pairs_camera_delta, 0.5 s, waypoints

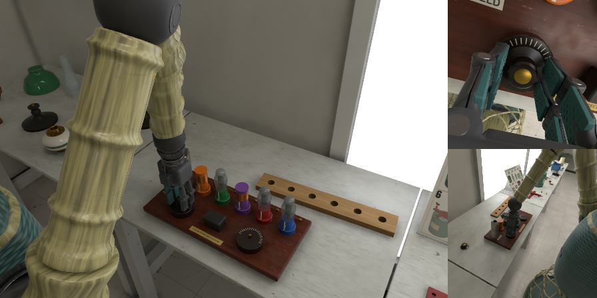R -131 149 1081, 5 78 62, 83 31 -46, 42. Camera 852, -5 -78 -62

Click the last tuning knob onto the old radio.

position x=-16 y=-38 z=-10 rotation rx=-0.3 ry=-0.2 rz=+0.3 grip=+11
